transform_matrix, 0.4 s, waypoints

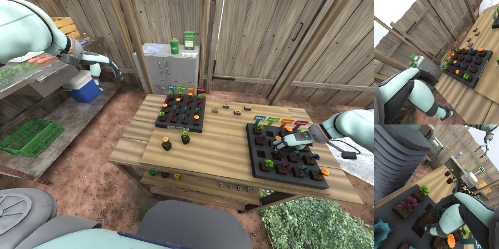R 414 -314 99, 1 0 -100, 2 100 0, 29, tips 13 18 105, 18 58 105, 3 59 105. L 449 347 323, 0 0 -100, -97 26 0, 63, tips 13 -1 104, 18 -77 105, 3 -77 105. Base. Head 10 46. Camera 110 14 559, 63 12 -77, 18 -98 -1
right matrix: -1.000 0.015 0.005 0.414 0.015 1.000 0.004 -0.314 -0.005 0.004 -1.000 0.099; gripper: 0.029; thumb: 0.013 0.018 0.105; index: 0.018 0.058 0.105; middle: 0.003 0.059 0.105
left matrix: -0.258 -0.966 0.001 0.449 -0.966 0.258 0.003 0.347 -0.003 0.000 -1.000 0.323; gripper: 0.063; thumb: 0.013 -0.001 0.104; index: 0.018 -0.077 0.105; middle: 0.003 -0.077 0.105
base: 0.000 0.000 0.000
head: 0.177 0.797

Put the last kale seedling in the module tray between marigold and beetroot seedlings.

right matrix: -1.000 0.014 0.005 0.415 0.014 1.000 -0.002 -0.320 -0.005 -0.002 -1.000 0.094; gripper: 0.014; thumb: 0.014 0.029 0.103; index: 0.018 0.051 0.104; middle: 0.004 0.056 0.104
left matrix: -0.258 -0.966 0.001 0.449 -0.966 0.258 0.004 0.347 -0.004 0.000 -1.000 0.323; gripper: 0.064; index: 0.018 -0.078 0.105
head: 0.175 0.796
